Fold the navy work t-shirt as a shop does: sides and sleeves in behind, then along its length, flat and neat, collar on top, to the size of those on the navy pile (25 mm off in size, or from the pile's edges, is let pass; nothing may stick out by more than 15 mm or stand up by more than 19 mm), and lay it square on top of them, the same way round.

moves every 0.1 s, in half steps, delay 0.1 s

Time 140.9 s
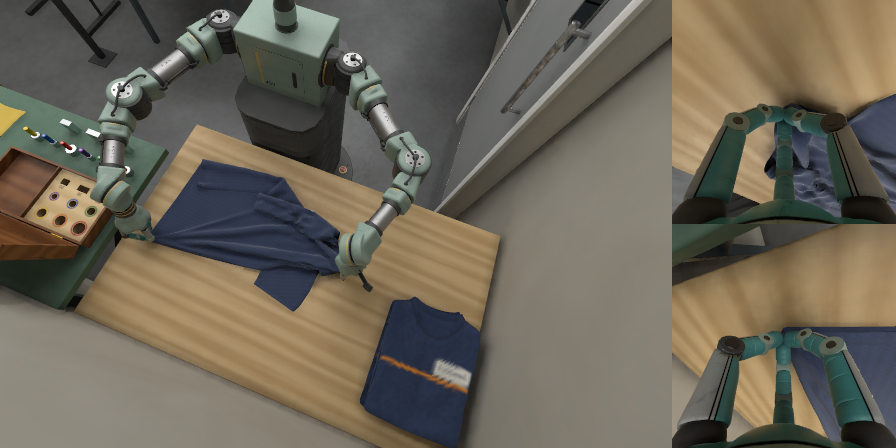C570 R362748322492597476591517538002t500490644i508504643m492504643e369683407 L530741295500600500448500414001t500508644i509497645m492497644e569681354

hold
hold
hold
L500496500
L499496496
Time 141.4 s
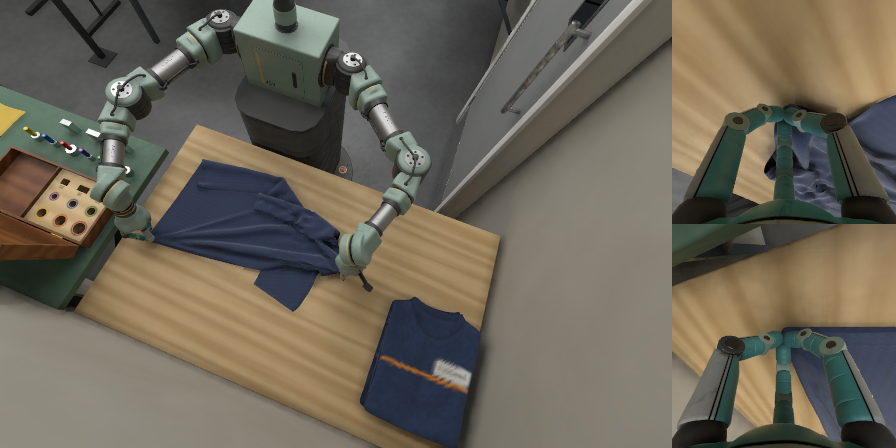C570 R362748322493597475591517538002t500490644i508504643m492504643e369683408 L530741295500600500448500414001t500508644i509497645m492497644e569681354

L500496489498500499500
L502498482496500501500
L502502475494500500500
L504504472494500500500
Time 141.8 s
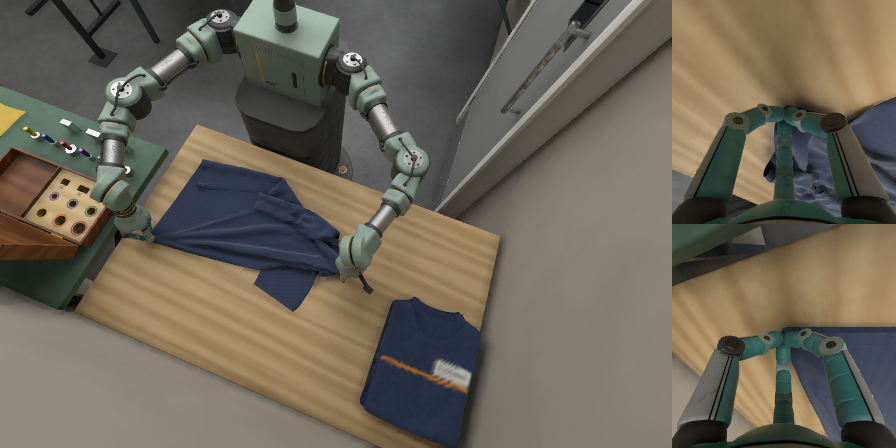C570 R362748322493597475591517538002t500490644i508504643m492504643e369683408 L530741292500600499448499414001t500508644i509497645m492497644e568681353

L502506471494500500500
L503508473494500500500
L500512477492500499500
L499516478490500499500
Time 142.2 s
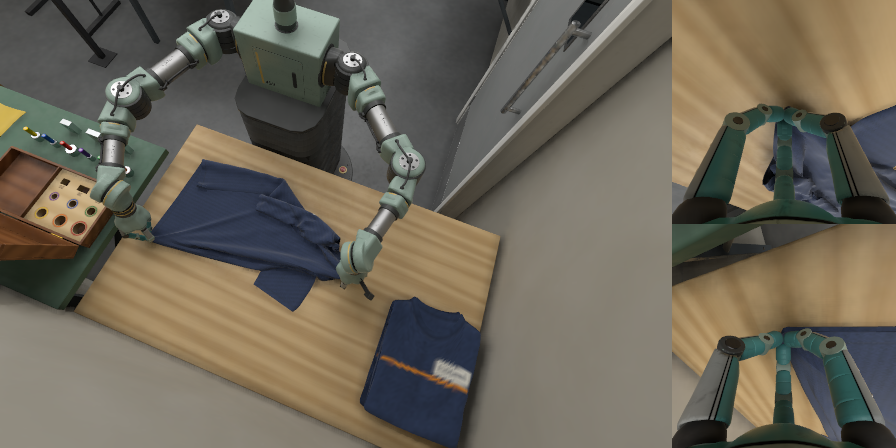C570 R362748322493597475591517538002t500490644i508504643m492503643e369683408 L530743287500600496448496415001t500508644i509497645m492497644e565682352

L498518480489500500500
L499518485
L500514489494500500500
L499510496
